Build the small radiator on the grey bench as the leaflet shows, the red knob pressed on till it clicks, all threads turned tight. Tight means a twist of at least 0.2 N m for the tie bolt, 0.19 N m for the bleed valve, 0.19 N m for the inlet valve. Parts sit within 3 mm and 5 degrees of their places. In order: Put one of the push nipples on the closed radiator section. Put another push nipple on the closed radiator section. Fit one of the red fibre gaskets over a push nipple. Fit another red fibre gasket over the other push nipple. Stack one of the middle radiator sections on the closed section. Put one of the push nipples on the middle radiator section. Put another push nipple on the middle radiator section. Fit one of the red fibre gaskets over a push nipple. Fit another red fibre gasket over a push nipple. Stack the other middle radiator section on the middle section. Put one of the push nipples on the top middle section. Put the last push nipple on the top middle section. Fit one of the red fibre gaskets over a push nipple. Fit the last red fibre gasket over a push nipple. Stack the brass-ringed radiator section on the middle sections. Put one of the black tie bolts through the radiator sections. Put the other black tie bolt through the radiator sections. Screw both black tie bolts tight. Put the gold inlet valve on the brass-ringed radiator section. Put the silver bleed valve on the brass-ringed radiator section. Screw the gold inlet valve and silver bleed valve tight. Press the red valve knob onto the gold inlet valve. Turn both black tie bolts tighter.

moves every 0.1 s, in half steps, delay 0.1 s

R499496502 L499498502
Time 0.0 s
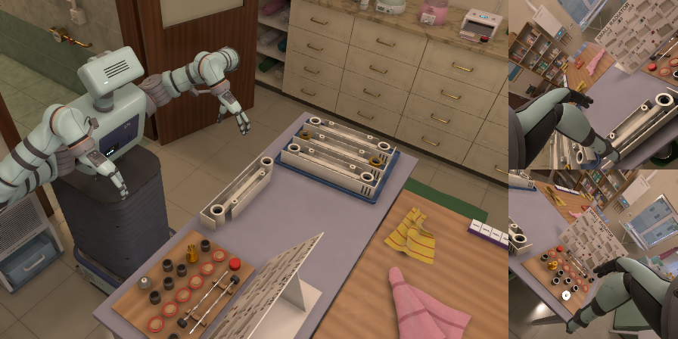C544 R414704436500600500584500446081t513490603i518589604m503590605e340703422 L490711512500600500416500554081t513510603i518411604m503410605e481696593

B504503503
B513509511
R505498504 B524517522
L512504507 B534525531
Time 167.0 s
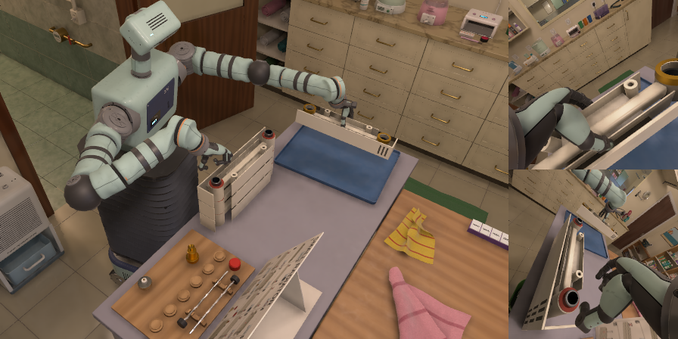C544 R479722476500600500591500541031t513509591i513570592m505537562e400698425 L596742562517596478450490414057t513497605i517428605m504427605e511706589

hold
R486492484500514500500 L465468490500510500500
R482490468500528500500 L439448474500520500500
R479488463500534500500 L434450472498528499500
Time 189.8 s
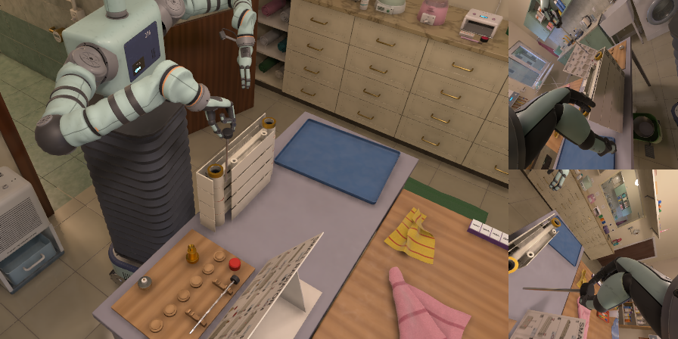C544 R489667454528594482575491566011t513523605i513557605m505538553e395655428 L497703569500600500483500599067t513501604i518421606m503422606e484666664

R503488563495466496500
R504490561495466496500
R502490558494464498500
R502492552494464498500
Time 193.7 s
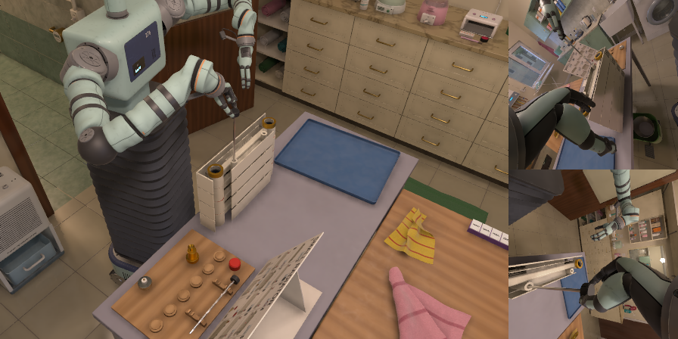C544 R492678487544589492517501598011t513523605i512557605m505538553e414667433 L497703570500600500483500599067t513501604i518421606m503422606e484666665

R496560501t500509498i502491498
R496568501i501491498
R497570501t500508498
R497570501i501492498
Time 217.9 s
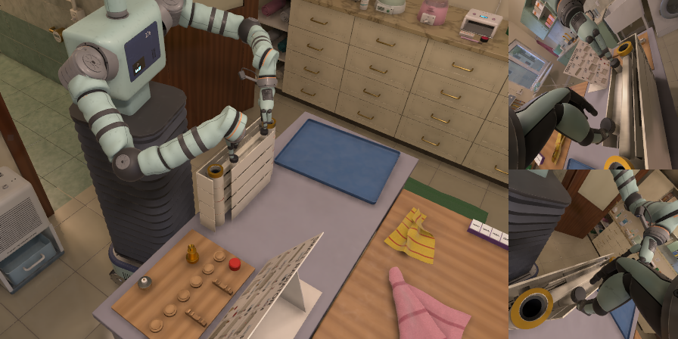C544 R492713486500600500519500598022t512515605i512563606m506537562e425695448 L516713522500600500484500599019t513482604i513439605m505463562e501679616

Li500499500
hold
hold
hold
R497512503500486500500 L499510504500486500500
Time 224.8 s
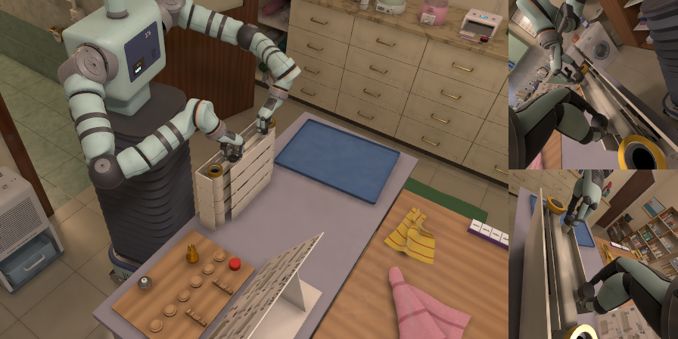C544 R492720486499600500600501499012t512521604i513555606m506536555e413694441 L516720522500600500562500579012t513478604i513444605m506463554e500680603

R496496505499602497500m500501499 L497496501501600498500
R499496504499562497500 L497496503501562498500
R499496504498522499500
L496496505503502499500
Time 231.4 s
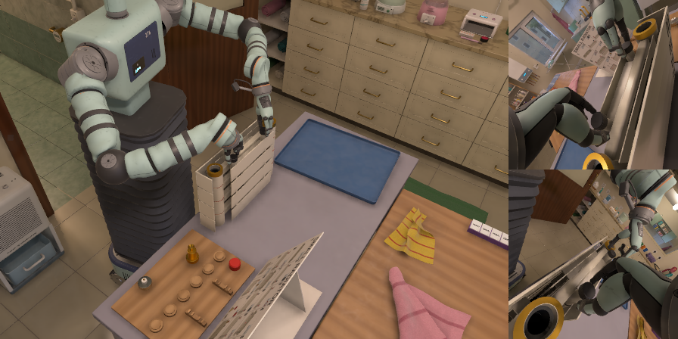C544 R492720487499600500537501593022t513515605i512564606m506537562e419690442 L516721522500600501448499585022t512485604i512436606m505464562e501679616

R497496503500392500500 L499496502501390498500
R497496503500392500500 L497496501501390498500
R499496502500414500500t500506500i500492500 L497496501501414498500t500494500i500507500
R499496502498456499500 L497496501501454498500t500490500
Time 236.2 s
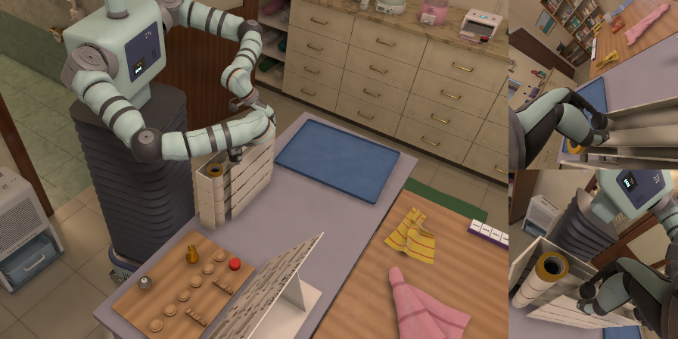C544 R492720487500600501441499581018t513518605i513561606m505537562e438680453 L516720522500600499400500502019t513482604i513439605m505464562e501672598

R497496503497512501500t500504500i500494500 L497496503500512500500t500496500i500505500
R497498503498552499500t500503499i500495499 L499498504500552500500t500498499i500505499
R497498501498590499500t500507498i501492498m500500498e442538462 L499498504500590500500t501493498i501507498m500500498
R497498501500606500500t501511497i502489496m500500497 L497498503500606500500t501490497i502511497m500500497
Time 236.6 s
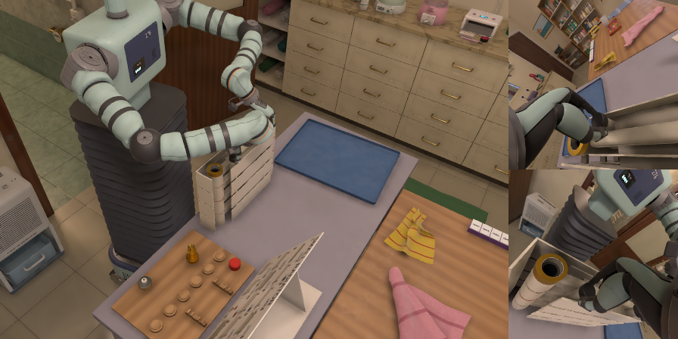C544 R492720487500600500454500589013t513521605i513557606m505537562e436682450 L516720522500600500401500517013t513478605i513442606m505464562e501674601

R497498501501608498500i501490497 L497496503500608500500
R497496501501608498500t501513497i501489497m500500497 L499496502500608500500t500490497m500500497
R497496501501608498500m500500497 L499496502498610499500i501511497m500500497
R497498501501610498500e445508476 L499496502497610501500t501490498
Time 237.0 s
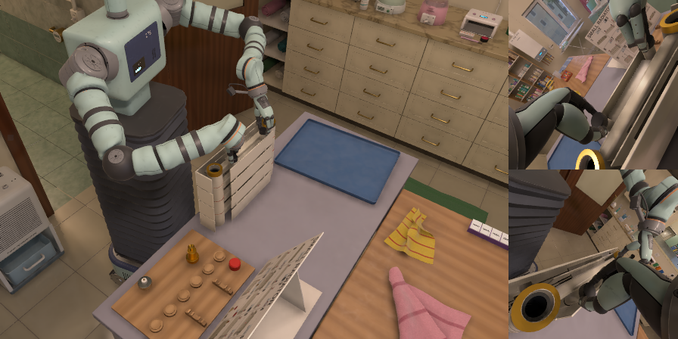C544 R492720487499600499533501594012t513521604i513556605m505537559e419688441 L516720522500600501445499583012t513477604i513443605m506464559e502677615

R499498502501610498500 L501496503499608502500m500500497
R499496502501608498500t501512497m500500497 L500496500499608502500
R497496503500606500500e506506506 L500496500497608501500
R497498501500608500500 L497496501498608499500m500500498
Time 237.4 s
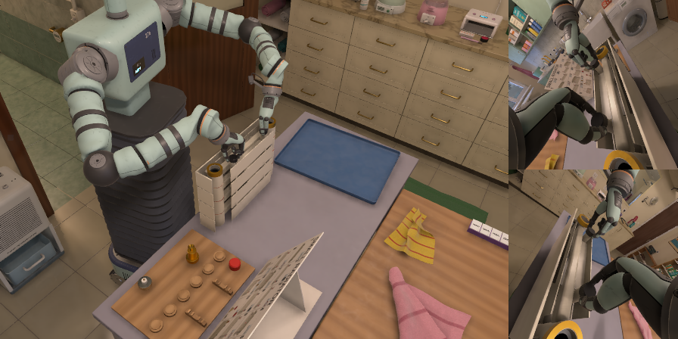C544 R492720487499600499592501539012t513522604i513556605m505537557e411688437 L516720522500600501525499597012t513477604i513443605m506463555e501678613

R499498502501610498500m500500498 L497496501500608500500
R499498504498610499500 L497498501500610500500
R499496502498602499500t500509498i501491498 L496496501501602498500t501492498i501508498m500499499
R499496502498564499500t500503499i500497499m500500501 L495496502501566498500t500497500i500503500m500499500
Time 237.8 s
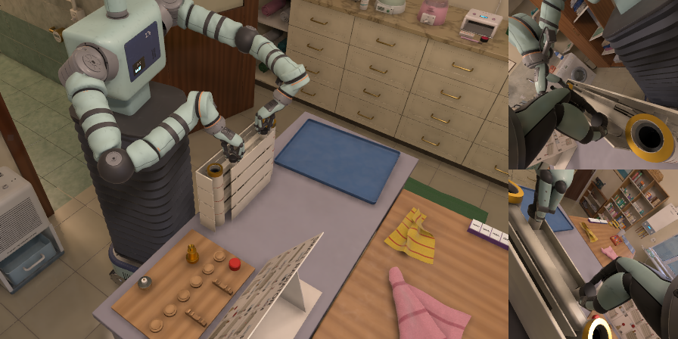C544 R492720487499600501590501457012t513522604i513556605m505537554e420690443 L516720522499600499589501546012t513477604i513443605m506463554e498675590

R497496503497526501500t500499500i500501500 L495496502501526498500t500501500i500499500m500500501
R496496505499504502500t500499500i500501500 L496496505503504499500i500499500
R498496506500486500500t500498500i500502500 L495496507503488499500t500502500i500498500
R497498503499450502500t500498500i500502500 L496498505501448498500t500502500i500498500e523534566
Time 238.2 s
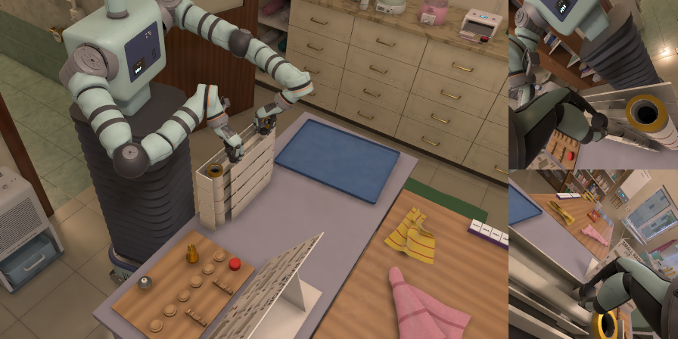C544 R492720487500600500574500433014t513520605i512558605m505537554e427688446 L516720522500600500598501518014t513479605i512441605m506463554e494672579

R497498503499412502500t500495500i500506500m500500501 L499498504500410500500t500506500i500496500m500500501
R499496502500394500500i500505500m500500504 L501496504500394500500m500500504
R499496502501390498500i500503500m500500505 L499496504498390499500t500504500m500500505
R497496501503390499500t500499500m500500505 L497496503498390499500m500500505
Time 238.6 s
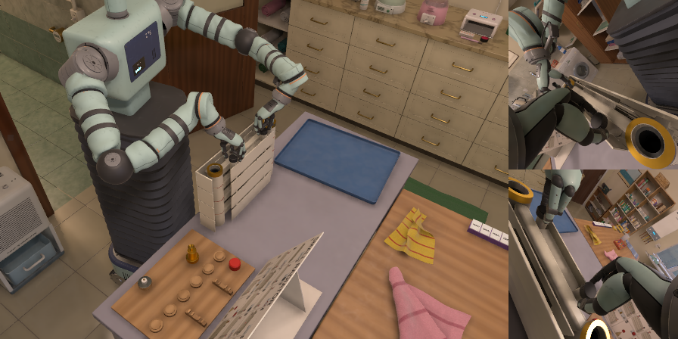C544 R492721487499600499599501484020t512517605i512562605m505537556e416690440 L516720522501600501572499569020t513483605i512438605m506463555e499680598

R498496499502392501500m500500504e484494490 L497496503498392499500m500500504
R501496498503392499500m500500502 L499498502496392501500m500500503
R500498500503392499500m500500502 L499498502496392501500e502494530
R501496503500392500500 L497498501497394501500
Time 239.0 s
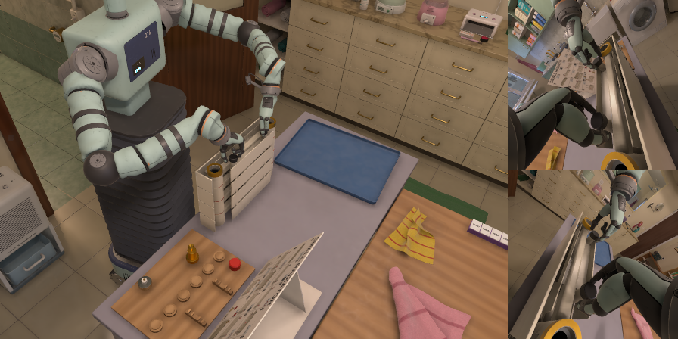C544 R492721487499600500578501563022t512516605i512563605m505537561e412688438 L516720522501600501497499600022t513485605i512437605m506463561e500681616

R499496502500392500500 L497498501500392500500
R499496502502392501500 L500496500500392500500
R497496503500392500500 L500496500498390499500
R497496503500392500500 L497496501501390498500
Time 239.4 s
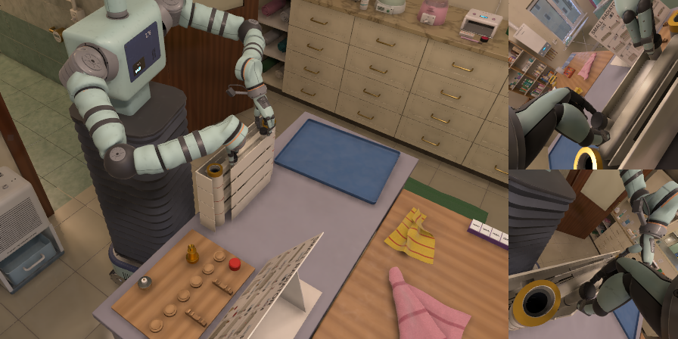C544 R492721487499600500506500600022t512516605i512563605m505537562e425686443 L516721522499600501425499566022t513485605i512437605m506463562e501679612

R497496503500398500500t500503500i500497500 L497494501501398498500t500497500i500503500
R499496504498434499500t500505500i500494500 L497494501501434498500t500495500i500505500
R499496502498474499500t500505500 L497496503503472499500t500495500i500505500
R495496502497496501500t500505500i500494500 L497496503502496501500t500495500i500506500
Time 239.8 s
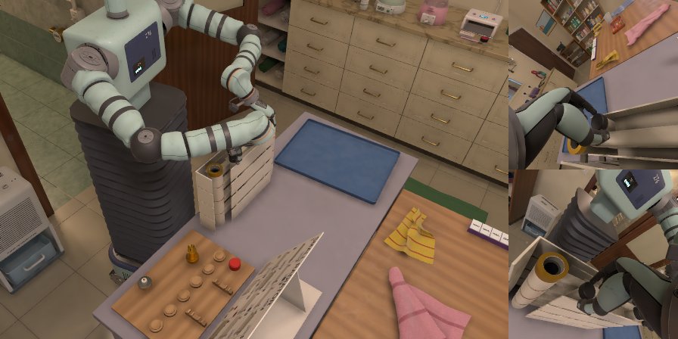C544 R492720487500600501441499581019t512518605i512561605m505537562e438680452 L516720522500600499400500502019t513483605i513439605m506463562e500676598

R495496502497512501500t500504500i500494500 L497498503500514500500t500496500i500506500
R497498503498552499500t501500500i500497500 L497498503500550500500t500498500
R497498501498590499500t501504499i501495499 L499498502500588500500t500496499i501504499
R497498501500604500500t501509498i501492498m500500497e428538457 L499498504500606500500t500492498i501508498m500500498
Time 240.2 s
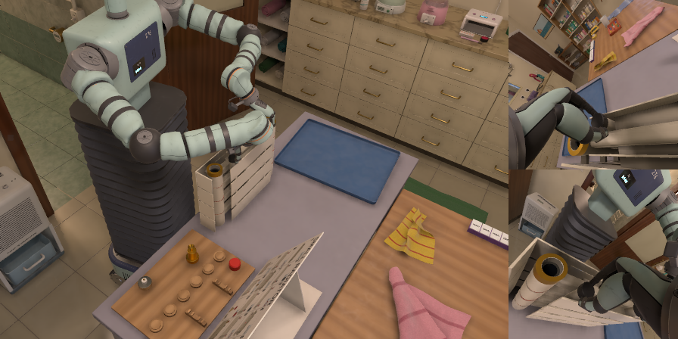C544 R492720487500600500454500589014t512520605i512557606m505537562e436681450 L516720522500600500401500516014t513480605i512443606m506463562e500678601

R497498501501608498500t501511497i502491497 L497498503500610500500t501489497i502511497m500500497
R497498501501610498500t501511497i502490497 L497496503500610500500
R497498501501610498500m500500497 L499496504498610499500t501489497i502512496m500500497
R497496501500608500500e447504476 L501496503497608501500m500500497
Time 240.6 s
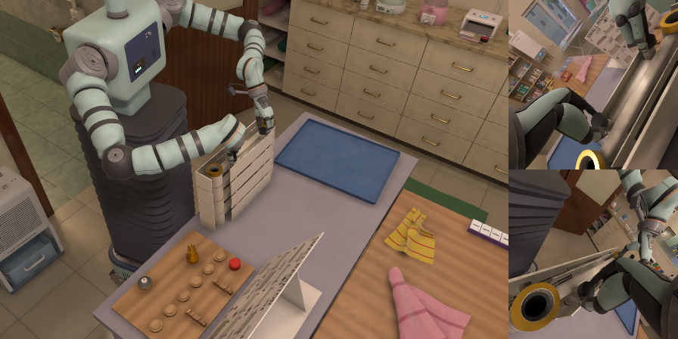C544 R492720487499600499533501594012t513522604i513555605m505537559e419687441 L515721522500600501445499584012t513478604i513444606m506463559e501680615

R499496502501608498500m500500497 L502496501499608502500
R499498502501608498500 L500496500499608502500m500500497
R497498503501608498500m500500497 L499496502498608499500
R497496503499608497500e530512517 L497496501498608499500
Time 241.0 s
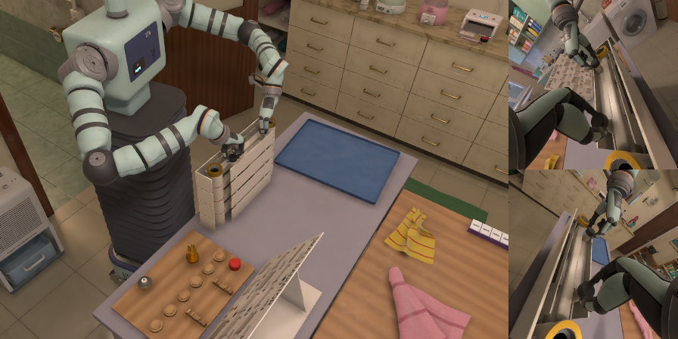C544 R492721487499600500592501539012t512521604i514555605m505537556e411687437 L516721522500600501525499597012t513478604i513444605m506463556e500680612

R499496504498608499500 L497498501500608500500m500500498
R499496504498610499500t502510498m500501498 L497496501500608500500
R499496504498600499500 L497496503500600500500
R499496504498562499500 L495496502501562498500i501511497m500499499
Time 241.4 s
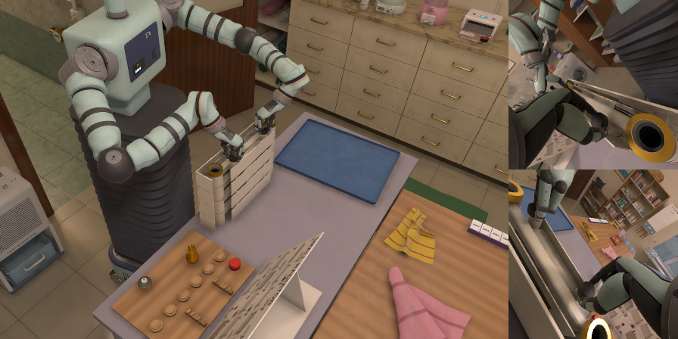C544 R492721487499600501590501457012t512521604i514555605m505537554e421688442 L516721522500600500589500547012t513478604i513444605m506463554e498677590

R498494506
R498494506498502499500 L496494505503504499500t501491498i501510498
Lt501494499i501507499
Lt501495499i501506499m500500501
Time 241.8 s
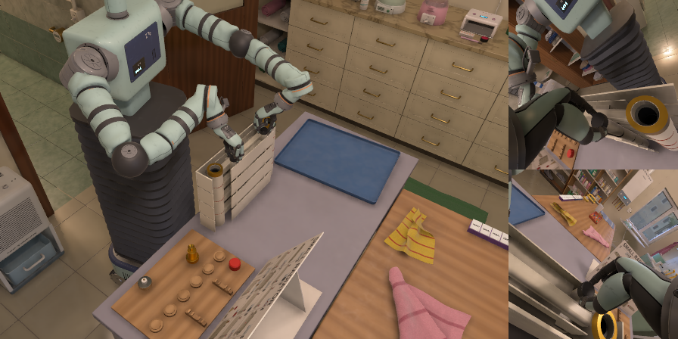C544 R492720487500600500576500435013t513521604i514555605m505538553e426687445 L516720522500600500598500520013t513478604i512444605m506462553e494673579

Lm500500502
Lt500495499
Lm500501502
L495496507
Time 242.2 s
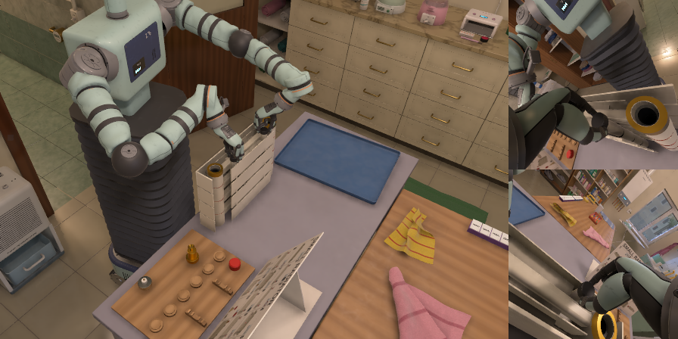C544 R492720487500600500576500435012t513521604i514555605m505538553e427687445 L516720522500600500598500520013t513479604i512444606m506462554e494673579

hold
hold
hold
R497498503500506500500t501505499i500495499 L497496503498502499500t500497500i500503500
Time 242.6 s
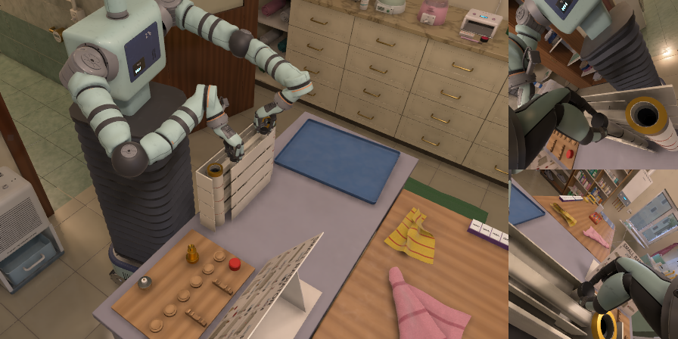C544 R492720487500600500576500435013t513521604i514555605m505538553e427687445 L516720522500600500598500520013t513479604i512444606m506463555e494673580

R496498505500510500500t499500500i500499500 L497498503498506499500t501500500i500500501
R496496505500502500500t500499500i500501500 L497498503500502500500t500501500i500499500
R497496503499488502500t500498500i501501500 L497496503500486500500t500502500i500499500
R497498503499450502500t500498500i500502500 L496496505500448500500t500503500i500498499
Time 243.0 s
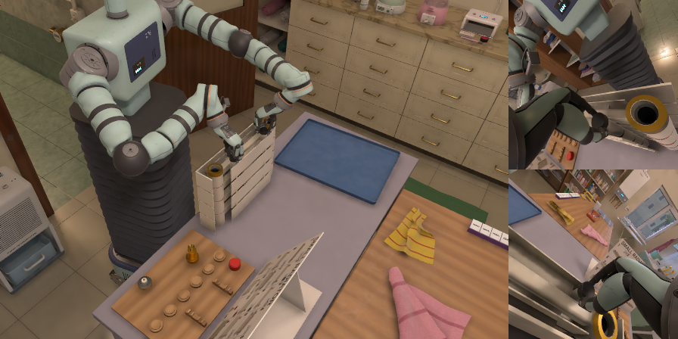C544 R492720487500600500574500432014t512520604i513557606m505538553e427686445 L516720522500600500598500518015t513480604i512442606m506463555e494673579

R499498504502410501500t500497500i500503500 L498496506500412500500t500503500i500497500
R499496504502394501500t500496500i500506500m500499504 L498496506498396499500t500504500i500495500m500500502
R497496503501392498500m500500505 L498496506498392499500i500496500m500500504
R497496501501392498500i499503500m500500505 L499498504497390501500t500502500m500500505
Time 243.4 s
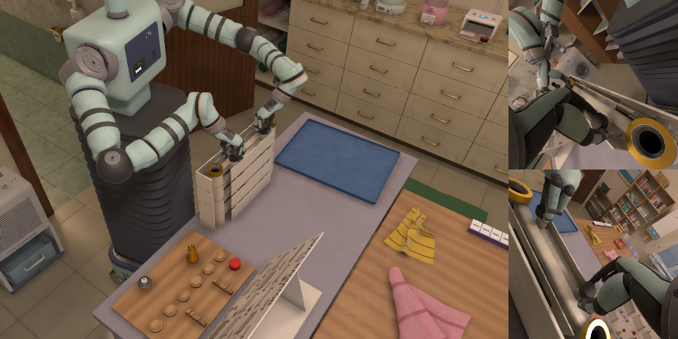C544 R492721487498600500599502483019t512518604i513560606m505537553e416688440 L516720522501600501572499569019t513483604i512439606m506463556e499679599

R498496499501390498500m500500505 L497498501497390501500m499500505
R501498498503390499500m500500504e506498502 L497498501497392501500
R503498499502392501500m500499504 L497498501498392499500
R502496501502392501500 L498496499498392499500m500500501
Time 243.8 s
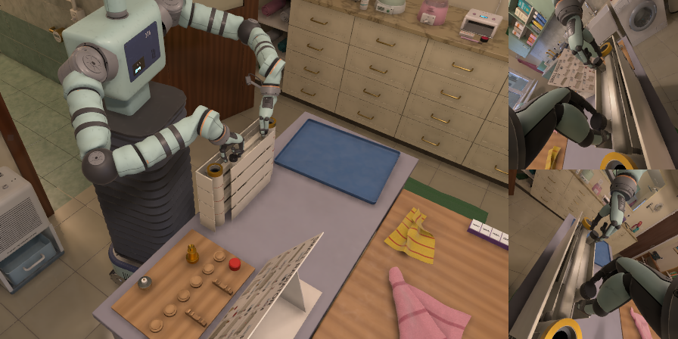C544 R491721487499600499578501562022t512516604i513563606m505537560e411686437 L516721522500600501497499600022t512485604i512437606m505464562e501679616

R499496502502392501500 L500496500497392501500
R497496503500392500500 L499496502498392499500
R497496503500392500500 L499496502499390497500
R497496503500392500500 L499496502500390500500
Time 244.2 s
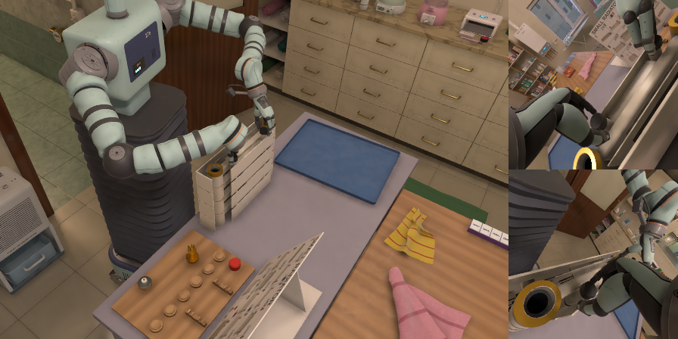C544 R492721487500600500507500600022t512516604i512563606m505536562e424685443 L516721522499600500424499565022t512485604i512437606m505464562e502676612

R497496501500398500500t500503500i500496500 L499496502500398500500t500497500i500504500
R499496502498434499500t500505500i500494500 L497496501501434498500t500492500i500507500
R499496504498474499500i500494500 L497496501503474499500t500495500
R496496505497496501500t500504500i500494500 L497496503503496499500t500496500i500507500
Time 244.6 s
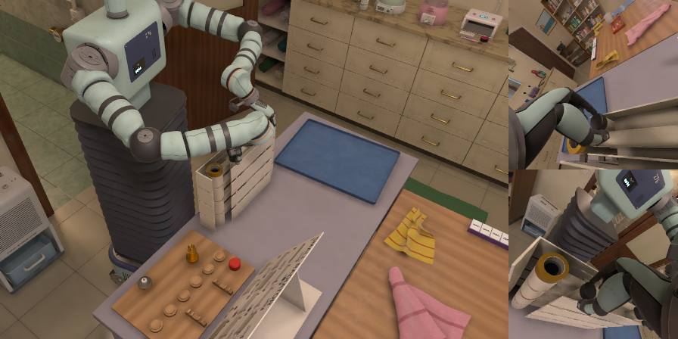C544 R492721487500600501441499581018t512517604i513561606m505536562e438679452 L516720522500600499400500502018t513482604i512439606m505464562e500673598

R495496502497512501500t500504500i500494500 L497496503501512498500i500503499
R497498501498552499500t500499500i500498500 L497498503500550500500t501496499i501506498
R497498501498590499500t501504499i501495498 L497498503501588503500t501492498i502509497m500500498
R497498501500606500500t501508498i502491497m500500498e427536454 L497496503502606501500t501489497i502512497m500500497
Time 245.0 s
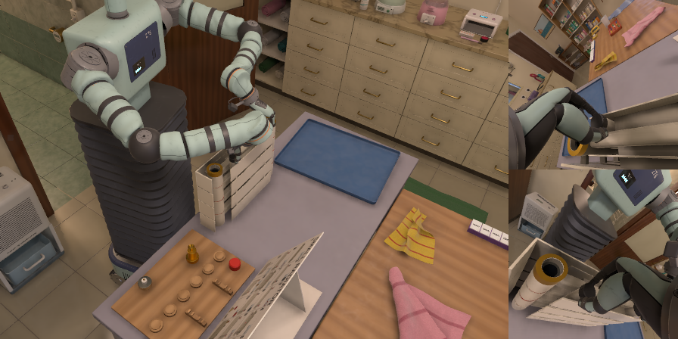C544 R492720487500600500454500589014t512520605i512557606m505536562e435680450 L516721522500600500401500516014t513480605i513443605m505464562e501674601

R497498501501608498500t501512497i501489497m500500497 L497496503500610500500
R497496501501610498500 L499496504498610499500m500500497
R497496501501610498500m500500497 L499496502497608501500m500500497
R497498501501608498500m500500497e447502476 L499496502499608502500
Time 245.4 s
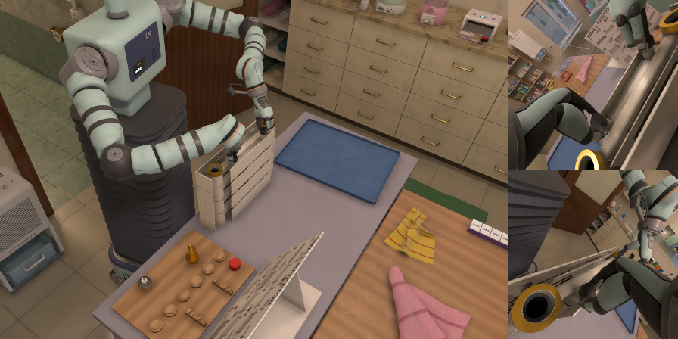C544 R492721487499600499534501594012t513521604i512556605m505536560e419686440 L515721522500600501445499583012t513478604i513444605m505464559e501677616

R497498501501608498500i502489497 L501496503497608501500m500500497
R499496502501608498500 L501496503497608501500
R499496504501608498500m500500497 L499496502499608502500
R497498503500610500500e532512518 L498496499500610500500m500500498
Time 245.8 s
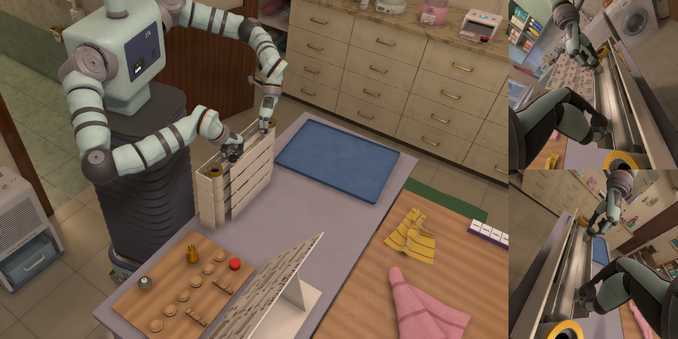C544 R492721487499600500592501539012t513521604i513556605m505536557e411685436 L516721522500600501524499597012t513478604i513444605m505464556e501679613

R497498501500610500500 L498496499498608499500
R499496502499610497500 L497496501500608500500
R499496504496602499500t501508498i501492498m500501499 L496496501501602498500t501493499i501508498
R497496503496566499500t500503500i500497500m500501500 L496496501501566498500t500497500i500503500
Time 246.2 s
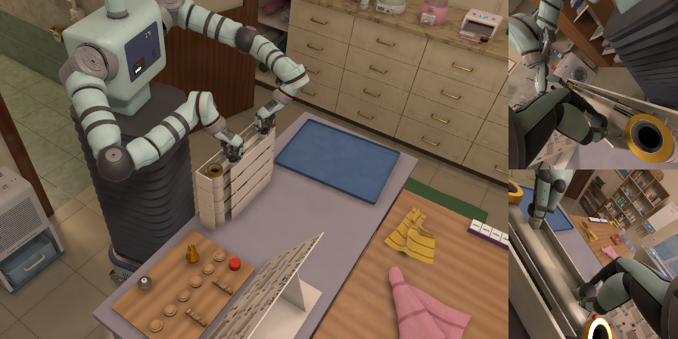C544 R492721487499600501590501457012t512521604i513556605m505536554e421686441 L516721522500600500588500547012t513478604i513444605m505464554e498676591

R497494503498526499500t500499500i500501500m500500501 L495496502501526498500t500501500i500499500m500500501
R496496505500504500500t500499500i500501500m500499501 L496496505501504498500t500501500i500499500
R498496506500488500500t500498500i500502500 L495496507503488499500t500502500i500498500
R499496504499450502500t500498500i500502500 L496498505503448499500t500502500i500498500e521530561
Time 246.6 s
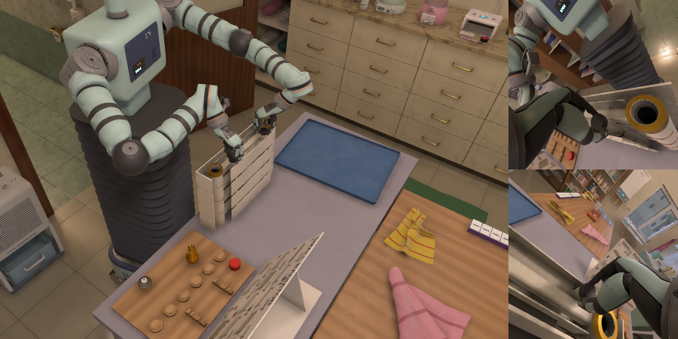C544 R492721487500600500574500432015t512520604i513557606m505537555e427685445 L516720522500600499598500518015t512480604i513442606m505464555e494672579

R499498504499412502500t500496500i500506500m500500501 L499498504500410500500t500504500i500496500
R499498502500394500500i500505500m500500504 L501496504498394499500i500496500m500500502
R497496501501390498500m500500505 L499496504498390499500m500500504
R497496501501390498500m500500505 L497496503497390501500m500500505
